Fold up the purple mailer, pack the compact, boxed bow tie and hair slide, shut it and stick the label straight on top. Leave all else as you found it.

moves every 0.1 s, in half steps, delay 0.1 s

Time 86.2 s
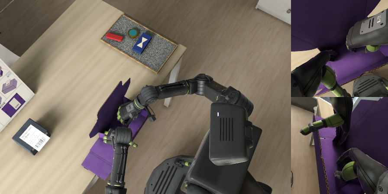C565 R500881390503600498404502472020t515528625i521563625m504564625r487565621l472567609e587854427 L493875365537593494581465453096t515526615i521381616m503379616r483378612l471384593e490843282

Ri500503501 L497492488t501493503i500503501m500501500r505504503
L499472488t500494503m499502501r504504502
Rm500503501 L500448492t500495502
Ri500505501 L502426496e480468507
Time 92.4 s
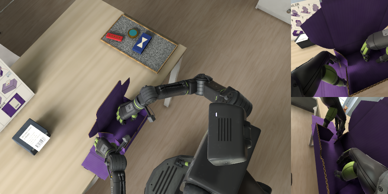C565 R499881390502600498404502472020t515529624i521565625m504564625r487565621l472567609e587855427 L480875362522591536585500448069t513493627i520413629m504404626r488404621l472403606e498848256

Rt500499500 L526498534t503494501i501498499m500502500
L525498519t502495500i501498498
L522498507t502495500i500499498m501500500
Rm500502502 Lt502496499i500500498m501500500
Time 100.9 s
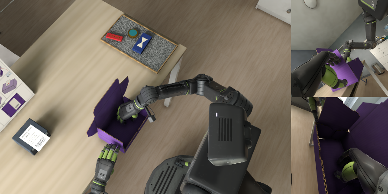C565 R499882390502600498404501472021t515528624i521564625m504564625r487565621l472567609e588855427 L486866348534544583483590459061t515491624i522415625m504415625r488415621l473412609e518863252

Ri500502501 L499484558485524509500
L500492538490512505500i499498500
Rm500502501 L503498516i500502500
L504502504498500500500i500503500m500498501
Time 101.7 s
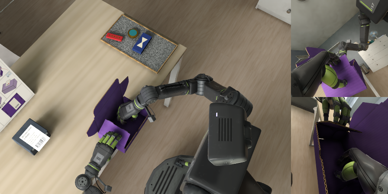C565 R499881390502600498404502472020t514529624i521565625m504564625r487565621l472567609e588855427 L486863358545553572472585455061t515491624i521415625m504415625r488415621l473412609e507859263

L499502516479498517500i500505500r500505500l500506500e477478487
Rt501498501i500502501 L497504516473498523500t500496500i500505500m500505500r500505500l500506500
L497504514471498522500t500496500i500505500m500505500r500505500l500506500
Rt502498501 L495504512473498523500t500501500i500505500r500505500l500506500
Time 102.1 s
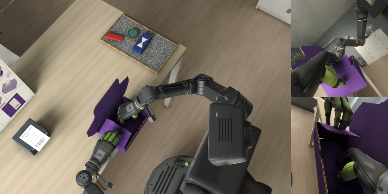C565 R499881390503600498404502472020t515530624i521565625m504564625r487565621l472567609e588855428 L486864360538566565464575445052t515487624i521421625m504419625r488420621l473420609e503855261

L495506510475498525500i500505500m500505500r500505500l500506500
L495510510474496527500i500505500m500505500r500505500l500506500
Rt502497500m499503502 L493514510476496531500t500492499i500503499m500501499r500503500l500499500
L493516510478496533500t500491499r500501500l500498500
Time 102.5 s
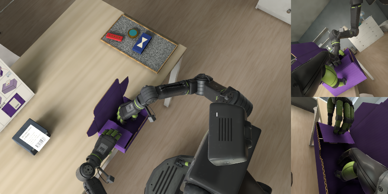C565 R500881390503600498404502472020t515530624i521565625m504565625r487565621l472567609e588855428 L485866362523583551454556431048t515487624i521424625m505423625r488427622l473428609e498850260

Rm499504502 L494518508480496533500t500490499i499503499m500500499r500501500l500498500
Ri500502501 L494518508480496535500i499504500m500502500r500502500l500501500
L494518508480496535500
L492522506484496535500
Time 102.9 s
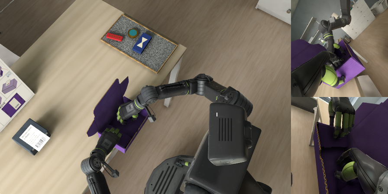C565 R499881389502600497404501472021t516528624i521565625m504564625r487565621l472567609e588855427 L483869363500593538445532423038t515477623i521425625m505424624r488429621l472427609e494845260

L492528504488498535500t500499500i500504500
Rm500505502 L492530502490498535500t500497500i500505500m500502500r500502500l500502500
Rt500499501 L492526502490498533500i500505500l500503500
Ri501502501 L494518502495498522500t500496499i500506499m500503500r500502500l500503500
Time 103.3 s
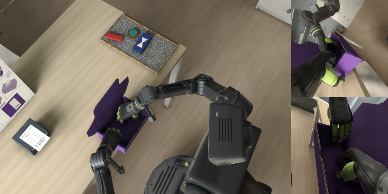C565 R499881389502600497404501472021t516528624i521565625m504564625r487565621l472567609e588855427 L480875363475593528442509419034t515476623i521427625m505426625r488430621l472428609e493844261

L498508502500500506500t500495499i500507499m500503500r500502500l500503500
L498502498506500494500t500494499m500503500r500502500
Rt499498500 L494498496513500491500t500494499i500508499m500503500r500502500l500502500
L492498492517500487500t501494499i500508499m500503500r500502500l500502500
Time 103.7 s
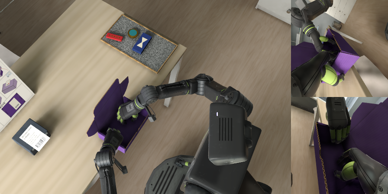C565 R500881390502600497404501472021t516529625i521565626m504565625r487565621l472567609e588855427 L479877364468591528442505419026t515470623i521429625m505430625r488433621l472431609e493844260

Rt498498500 L492496492519500487500t501494499i500510499m500503500r500502500l500502500
L492494494519500487500t501493499i500511498m500504499l500502500
L492492494517498487500t500493498i500513497m500506498r500503499l500502500
L494490494513498491500t501491498i499514497m500506499r500504499l500503500
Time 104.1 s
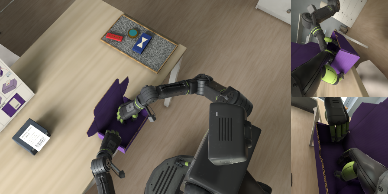C565 R500881390502600497404501472021t516528624i521565626m504565625r487565621l472567609e588855427 L479876363476589539442520421021t516467622i521430626m505431625r488434622l472434609e496846256

Ri500502500 L494490496508500494500t501489497m500507499
Rt497498500 Lt501488496i499514496m500507498
Lt501485495i499515496m500508498r500504499
Rm500505503 Lt501484494i499516495m500508497
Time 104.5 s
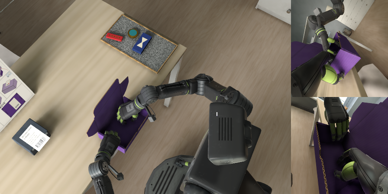C565 R500881390502600497404501472022t516529624i521565625m504565625r487565621l472567609e588855427 L479876363481588544443527422019t516467623i521432626m505433626r487434622l472435609e498847255

Rt497498501 Lt501483494r500505499
Lt501482494i500517495m500508497l501502500
L494494498t501490497i500509498m500505499r500503499l500501500
Ri500501501 L494496498t500499500i500501500m500501500r500500499l500500499
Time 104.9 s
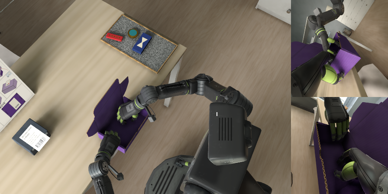C565 R500881390502600497404502472021t516529625i521566625m504565625r487565621l472567609e588855427 L479876363481588544443527422018t516466623i521433626m504433626r487435622l472436609e498847255

Rt496498500 L494498498t500502500i499498500m500498500r500498500l500498500
Ri500500501 L494502498
L496504500
L496506500
L496506502
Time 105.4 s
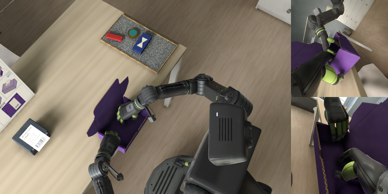C565 R500881390502600497404501472022t514528625i521565626m504565625r487565621l472567609e588855427 L479876363480587545443527422023t516468623i521429626m504430626r487432622l472433609e498847255

Ri501501500 Li500502500m500502500
hold
Rt499499500
Ri500501500 Li500503499m500502499r501501499
Lt499500501i501504499r501502499
L496500498
Rt500499500 Li500503499r500501500
